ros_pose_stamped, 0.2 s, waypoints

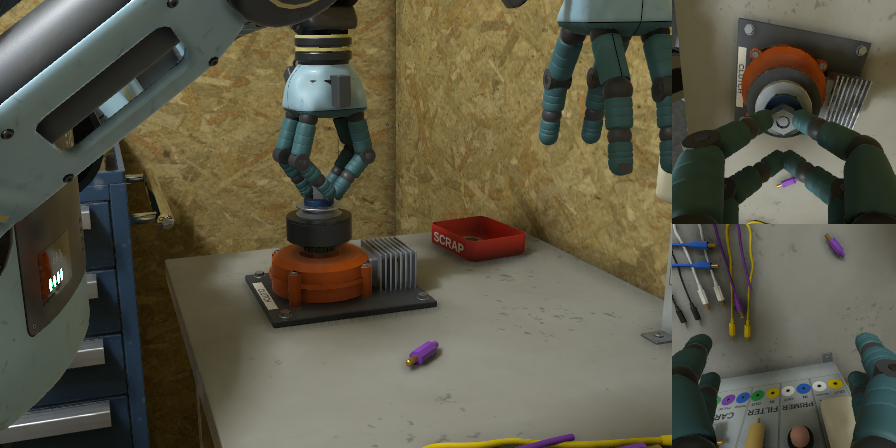R 546 -61 217, 0 0 -100, 0 100 0, 112, tips 19 -66 131, 19 66 131, -19 66 131, -19 -66 131. L 357 204 131, 0 0 -100, 94 34 0, 11, tips 19 13 129, 19 -15 130, -19 -5 126, -19 4 126. Base. Camera 279 -624 313, 10 96 -26, 99 -11 -2
right_pose: {position: {x: 0.5457, y: -0.0614, z: 0.2167}, orientation: {x: 0.000, y: -1.000, z: 0.001, w: 0.002}}
right_gripper: {position: 0.1117}
right_thumb: {thumb_x: 0.0186, thumb_y: -0.0658, thumb_z: 0.1312}
right_index: {index_x: 0.0186, index_y: 0.0657, index_z: 0.1312}
right_middle: {middle_x: -0.0186, middle_y: 0.0657, middle_z: 0.1312}
right_ring: {ring_x: -0.0186, ring_y: -0.0657, ring_z: 0.1312}
left_pose: {position: {x: 0.3572, y: 0.2036, z: 0.1307}, orientation: {x: -0.577, y: -0.817, z: 0.002, w: 0.001}}
left_gripper: {position: 0.0112}
left_thumb: {thumb_x: 0.0188, thumb_y: 0.0129, thumb_z: 0.1295}
left_index: {index_x: 0.0186, index_y: -0.0146, index_z: 0.1305}
left_middle: {middle_x: -0.0186, middle_y: -0.0046, middle_z: 0.1261}
left_ring: {ring_x: -0.0186, ring_y: 0.0042, ring_z: 0.1263}
base: {forward: 0.0000, left: 0.0000, turn_left: 0.000}

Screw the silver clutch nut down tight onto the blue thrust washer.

right_pose: {position: {x: 0.5451, y: -0.0614, z: 0.2168}, orientation: {x: 0.000, y: -1.000, z: 0.001, w: 0.001}}
left_pose: {position: {x: 0.3440, y: 0.2027, z: 0.1321}, orientation: {x: -0.809, y: -0.588, z: 0.003, w: 0.001}}
left_gripper: {position: 0.0000}
left_thumb: {thumb_x: 0.0187, thumb_y: -0.0239, thumb_z: 0.1017}
left_index: {index_x: 0.0186, index_y: 0.0356, index_z: 0.0801}
left_middle: {middle_x: -0.0186, middle_y: 0.0340, middle_z: 0.0855}
left_ring: {ring_x: -0.0186, ring_y: -0.0355, ring_z: 0.0844}
base: {forward: -0.0002, left: -0.0002, turn_left: 0.000}
